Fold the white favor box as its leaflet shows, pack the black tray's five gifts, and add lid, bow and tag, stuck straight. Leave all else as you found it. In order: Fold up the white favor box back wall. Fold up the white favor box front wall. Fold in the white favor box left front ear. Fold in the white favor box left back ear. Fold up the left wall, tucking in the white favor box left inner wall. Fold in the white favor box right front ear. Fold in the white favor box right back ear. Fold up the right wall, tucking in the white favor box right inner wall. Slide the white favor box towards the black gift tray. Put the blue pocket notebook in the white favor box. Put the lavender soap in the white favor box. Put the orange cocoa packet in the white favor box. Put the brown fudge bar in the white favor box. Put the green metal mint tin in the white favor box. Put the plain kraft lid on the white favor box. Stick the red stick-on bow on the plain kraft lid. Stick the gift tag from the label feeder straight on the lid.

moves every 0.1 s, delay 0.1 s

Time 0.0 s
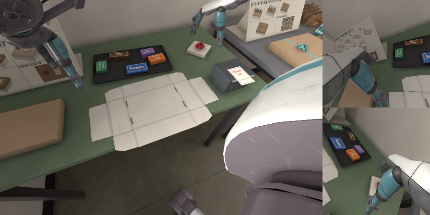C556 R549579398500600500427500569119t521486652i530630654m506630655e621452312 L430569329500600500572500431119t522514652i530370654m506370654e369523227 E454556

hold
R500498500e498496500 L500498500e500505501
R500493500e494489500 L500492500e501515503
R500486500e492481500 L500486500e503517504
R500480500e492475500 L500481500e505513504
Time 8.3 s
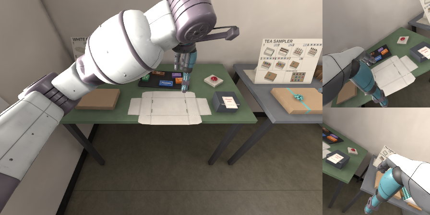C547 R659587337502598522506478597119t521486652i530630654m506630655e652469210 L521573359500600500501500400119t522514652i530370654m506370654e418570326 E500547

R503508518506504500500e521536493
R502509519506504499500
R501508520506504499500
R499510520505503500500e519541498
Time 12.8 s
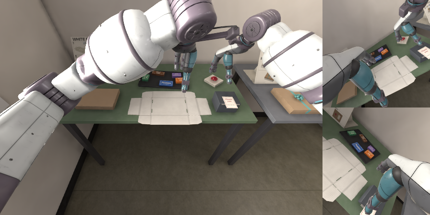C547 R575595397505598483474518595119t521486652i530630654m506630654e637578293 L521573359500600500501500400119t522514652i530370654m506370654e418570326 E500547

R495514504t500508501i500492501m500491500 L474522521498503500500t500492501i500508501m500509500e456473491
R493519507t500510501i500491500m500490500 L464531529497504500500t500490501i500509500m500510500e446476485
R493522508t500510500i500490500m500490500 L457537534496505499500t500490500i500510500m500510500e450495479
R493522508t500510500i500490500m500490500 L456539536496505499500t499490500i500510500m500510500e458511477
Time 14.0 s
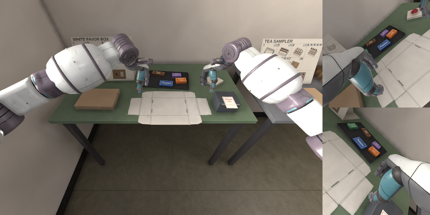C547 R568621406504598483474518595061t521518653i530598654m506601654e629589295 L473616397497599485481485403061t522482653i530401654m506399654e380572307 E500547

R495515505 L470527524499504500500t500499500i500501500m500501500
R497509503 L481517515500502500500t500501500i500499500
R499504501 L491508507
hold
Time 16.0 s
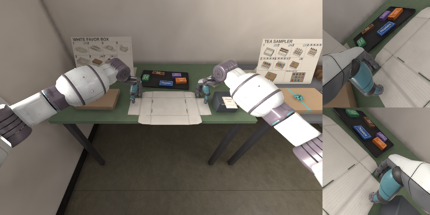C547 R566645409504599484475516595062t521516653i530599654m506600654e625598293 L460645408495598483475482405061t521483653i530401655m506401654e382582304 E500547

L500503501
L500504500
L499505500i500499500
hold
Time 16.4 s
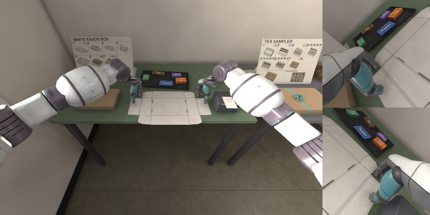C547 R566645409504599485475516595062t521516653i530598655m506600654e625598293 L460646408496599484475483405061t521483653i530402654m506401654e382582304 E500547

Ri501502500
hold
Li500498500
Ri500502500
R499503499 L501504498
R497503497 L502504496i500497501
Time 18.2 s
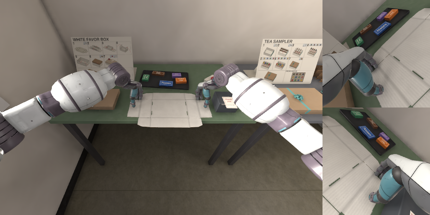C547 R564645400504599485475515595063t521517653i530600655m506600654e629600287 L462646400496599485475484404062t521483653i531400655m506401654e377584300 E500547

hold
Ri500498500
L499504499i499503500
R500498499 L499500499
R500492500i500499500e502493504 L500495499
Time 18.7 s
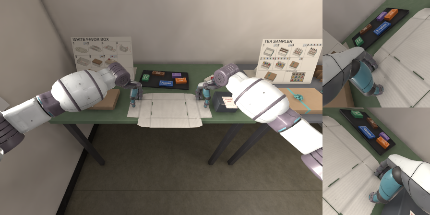C547 R564645400504599485475516595062t521517653i530598654m506600654e629600287 L462646400496599484475484405061t521483653i530402655m506401654e377584300 E500547

R497483502i500501500 L502485498i500501500e498491503
R492479503499501500500 L505479496500501500500t500502500i500497500m500498500e497489503
R481485507500503500500i500502500 L511483491501502500500t500505500i500492500m500495500
R472494512500504500500 L516491487501503499500t500508500i500489500m500492500
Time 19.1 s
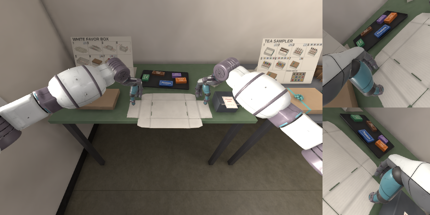C547 R562638401504599484476517596062t521516653i530598654m506600654e629597290 L463639398496599484474484405063t521484653i530402655m506400654e376581301 E500547

R465500515499505499500 L520497485502503499500t500510500i500489500m500490500
R464501515500505499500 L521499484502503499500t500511500i500489500m500489500
R463502515500505500500 L523500482502503499500t500512500i500489500m500489500
R464501515500505500500 L523498482503503499500
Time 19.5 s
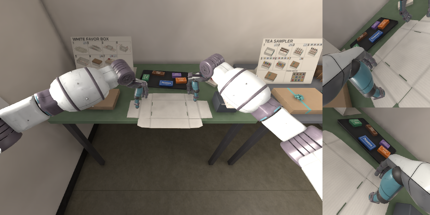C547 R547637407503598483483517597063t521516653i530599654m506600654e618598298 L472637391496599487470487406088t521496653i530387655m506387654e377582300 E500547

R464501515501505500500 L523498482503504499500e502502500
R464502515501506499500 L522499482502504499500
R463501515501506499500e469498518 L523500482502504499500
R463502514501505500500e469497517 L523500482502503499500
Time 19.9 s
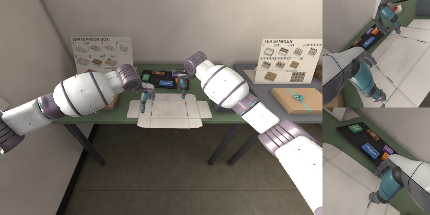C547 R531638414502598483492518598063t521517653i530599654m506600654e604599307 L482637384497600492464491407100t521503653i530382655m506382654e377584300 E500547

R464502515501505500500e467498516 L523499482502503498500
R466502514500505500500e467498515 L523498483502504498500
R473507510500504500500 L522500482502504499500
R482510507 L522499483503503499500
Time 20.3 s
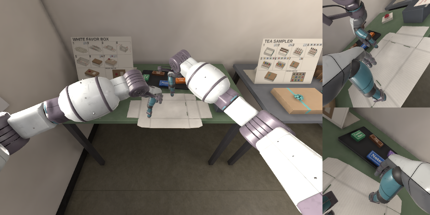C547 R516639420500598482499518598063t521517653i530599654m506600654e589598314 L492636376499600496459495409100t521503653i530382655m506382654e380586300 E500547

R491515501501501500500 L522499483502503499500
R498515498 L520499484502503499500
R500513498 L515499489501503499500
R500508499 L509500493501502500500
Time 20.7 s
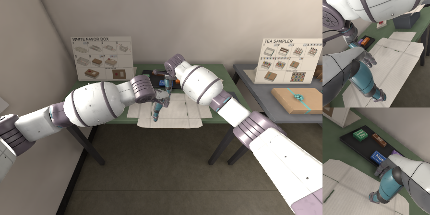C547 R512644420500599483501517599062t521517653i530599654m506600654e584600315 L501636370500600499455499411100t521503653i530382655m506382654e383589301 E500547

hold
hold
Ri500501501
L500500501
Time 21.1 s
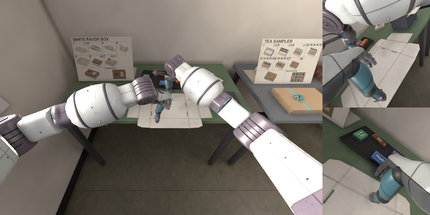C547 R512645421499599484501516599062t521517653i530598654m506600654e585600314 L503636369499600500454500411100t521503653i530382655m506382654e384590302 E500547

Le499497501
R500506497 L500502501
R500505495i500502500 L500505501
R500505490 L500510501
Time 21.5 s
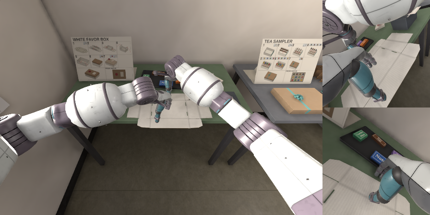C547 R512644420499599485501515599063t521517653i530600655m506600654e585601314 L503636369499600500454500411100t521503653i530382655m506382654e383589302 E500547

R500505487 L500513501499500500500m500499500
R501505489i500498500 L501514501497500501500
R501505493i500497500 L501514501495500502500
L501513502494500503500
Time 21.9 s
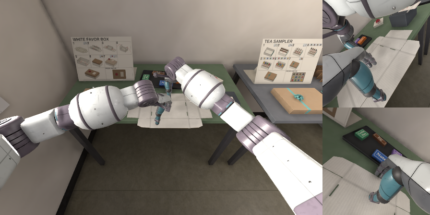C547 R512644416499599485501515599064t521517653i530602655m506600654e587602312 L503641369499600497454497411101t521503653i530382655m506381654e385591301 E500547

Ri500496500 L500511502494500503500
L500508502496500503500
Ri500496500 L500505501498500502500
Ri500496500
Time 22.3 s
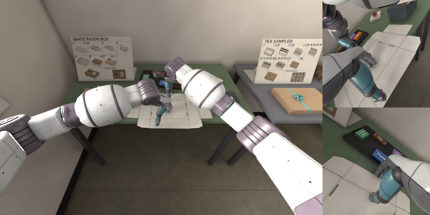C547 R512645416499599485501515599063t521517653i530601655m506600654e587602312 L503645369495599490455489412101t521503653i530382655m506382654e388592304 E500547

Ri500496500 L500504500
Rm500499500
Li500499500m500499501
R500503499 Lm500500501
R500501500 L500504500501500499500
R500498503m500498500 L499504499503500498500i500501500m500499501e493501494
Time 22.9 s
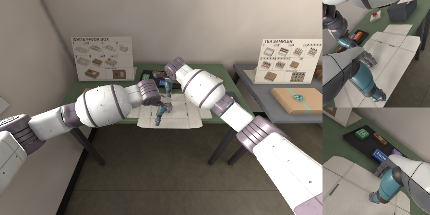C547 R512645416499599484501516599062t521517653i530598654m506600654e587602312 L503645369495599491455489411101t521503653i530381655m506382654e388592304 E500547

R502493506496497499500 L498505499507500496500i500501500e489504489
R504489510492494499500i500501500 L498505498511500494500e486510483
R506491511488491499500i500502500m500501500 L498505497512500493500e485513480
R507494511486489498500i500503500m500501500 L499503497511500494500
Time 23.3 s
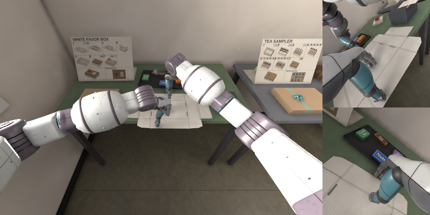C547 R513642418501598478496522598061t521517653i530597655m506598654e585599315 L503647369500600502455502411101t521503653i530382655m506381655e384594299 E500547

R507495511486488498500i500502500 L498502497509500495500
R507496509487489498500 L499502497507500496500m500501499
R505497506491492499500 L499501498505500497500
R503498504494495500500 L500502498504500498500t501499500
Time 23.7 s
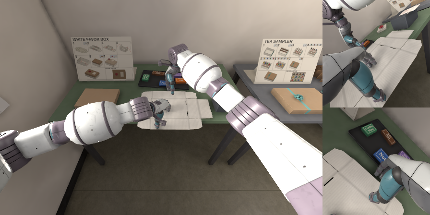C547 R517640421510591459481542589062t521517653i530599654m506599654e575588323 L503647368508599515455517412101t521503653i530382655m506381655e379599292 E500547

L500502499
R500500501
hold
hold
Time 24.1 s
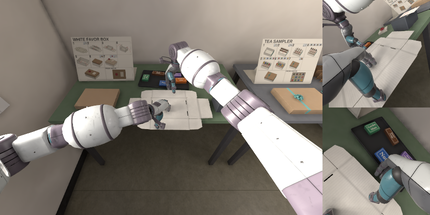C547 R518639422512588455477547585062t521517653i530599654m506599654e571585325 L502647368509598519456521413101t521503653i530382655m506382654e378600290 E500547

R500501497 Lm500500501
R500501493 Lt502498501
R500502488
R500502484 L501501500499500500500
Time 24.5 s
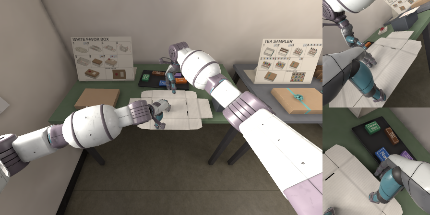C547 R518639420512589455478546586062t521517653i530599654m506599654e573586324 L502647368509598519456521413100t521503653i530382655m506382655e378600290 E500547

R500499482 L501502502495500502500
R500495482500499499500e516505494 L502503504491500505500
R500494483501499500500e518505493 L502503506485500508500
R501494484502499501500i500496500 L502504506481500509500
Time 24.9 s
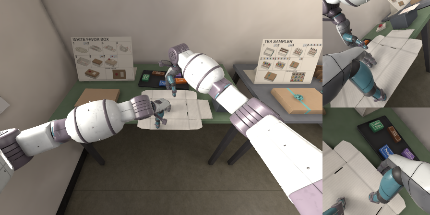C547 R518638413513589456477545586064t521517653i530603654m506599654e580590321 L503647369504599509455510411100t522502654i530382655m506383654e381598294 E500547

R501495488503498502500 L501503504485499507500
R500495493503498502500i500495500 L500504501491499505500t499500500m499498501
R500497496502499501500i500494500
Lm499497501
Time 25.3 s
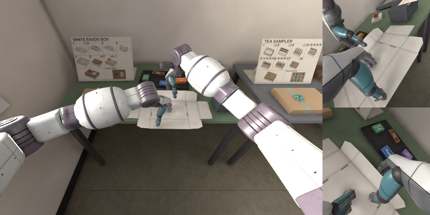C547 R518636408512591461475540588064t521517653i530602655m506599654e586593318 L503646370496600494455493411099t522502654i530382655m506383654e387592303 E500547

Ri500494500 L499508499497500501500
hold
Ri501495500 L499507500m499497502
hold
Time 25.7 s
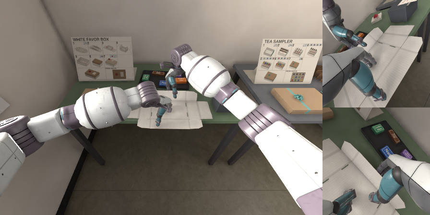C547 R518636408512592461475540588062t521517653i530599655m506599654e587593317 L503646370496600494455493411100t522502654i530381655m506383654e387592303 E500547

R501500498501499500500 L499506500
R503498489505498502500 Lm499496502
R505496480510497503500
R506496475513495504500 Lm499495501
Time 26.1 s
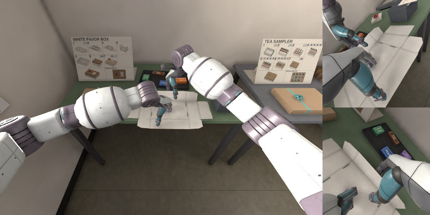C547 R519635405511594467472535590062t521517653i531599655m506599654e591595315 L503646370496600494455493411099t522502654i530382655m506383655e388592303 E500547

R505498474515494505500i499496499
R504503474514495506500 Lm499494501
R503509475512495506500
R503514477510495505500e528514470
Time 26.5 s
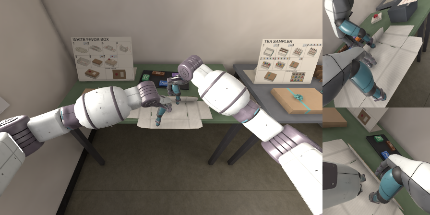C547 R520635395505599489463512592062t521517653i530598654m506599654e606603303 L503646370496600494455493411099t522502654i530382655m506383655e387592303 E500547

R502515481508496504500i500498500 Lm499494500
R502513486505498503500
R501511491502499501500i500498500
R500510495500499500500
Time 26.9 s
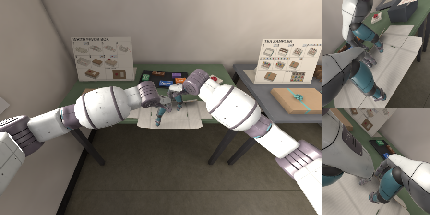C547 R521639388500600501459499591064t521516653i529602654m506599654e616608292 L503646370496600494455492411100t522502654i530382655m506382654e387592303 E500547

R499508498i501494500 Lm499494501
Ri502493501
Ri502492501 L499507501
Ri503492500
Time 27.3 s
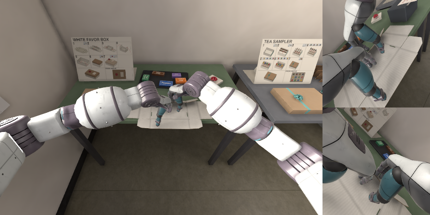C547 R521639388500600502459498591064t521517653i528602655m506599654e617609290 L503646370496600494455492411100t522502654i530382655m506382654e387592303 E500547

R499507500i503492500
R499502504496500498500i503491500 Lm499494501
R498497508494500498500
R497492516492501497500i501492499 Lm500493501
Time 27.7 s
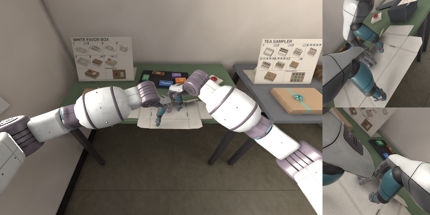C547 R521638389501600500460500592062t521517653i530599655m506599654e616609291 L503646370496600494455493411100t522502654i530382655m506382654e387592303 E500547

R498488523492501497500 Li500502500m500499501
R499486527493501497500 L499504501t500497499i500505500m500505500
R499487525496501498500i500501500 L499500500t500493499i500508500m500509500
R500485518500499500500 L499492498499498500500t500490500i500510500m500512500e498494502
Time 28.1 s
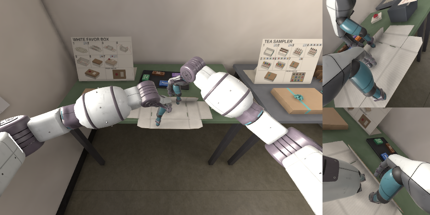C547 R520633397504599490462511592059t521517653i531593654m506599654e609604301 L503646370496600493455492411095t522500653i530385655m506383654e387592303 E500547

R502482510503496501500t500502500i499502500m500498500 L500484493503496499500t499490500i500510500m500512500e495494500
R503483503504490501500t500503500i499501500m500499500 L501484485512492498500t499489500i500511500m500511500
R503490499503484502500t500506500i499498500m500498500 L502491476519488496500t500489500i500511500m500511500
R503496497502478502500t500501500i500502500 L503497472523486494500t500490500i500511500m500511500
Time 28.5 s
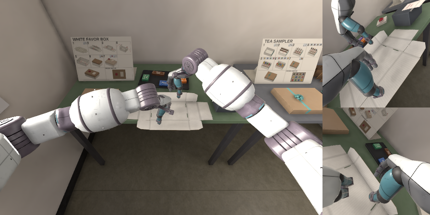C547 R521626401504600494452507587058t522519653i530595654m506598654e608600304 L503640366499600505463504407068t521487653i530399655m506399654e385592301 E500547

R504499496501474502500 L503499471525485494500t500490500i500505500m500505500
R505502496501472502500 L503501471525484494500t500492500i500505500m500505500e507539474
R505502496501472503500 L504502472525484495500t500498500i500504500m500504500e513538477
R504501496500472502500 L505503477521487496500t500498500
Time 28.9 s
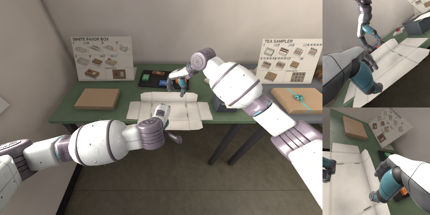C547 R522626400504600498422504562057t521519653i530597654m506597654e612598303 L504639355503592540487540409048t521476653i530408655m506408654e384606290 E500547

R504501496500472502500 L505505483516491497500t500495499i500504499
R503502496500472502500 L504508491510495499500t500499500i500501500
R503504496500474502500 L504510496506497500500t500499500i500501500
R503508497500479501500 L504510499503499500500t500501500i500499500
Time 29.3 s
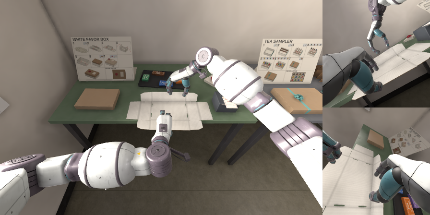C547 R524626398501600500403501525057t521519653i530597654m506597654e611596305 L506640350500582558499558418042t521473653i530411654m506410654e390618283 E500547

R502514498500484501500 L504510500502500500500i500499500
R501520498500490500500e495502502 L503509500502500500500e503502500
R500525499e497505499 L503510500502500500500
R501527500499499500500e497508497 L504509501
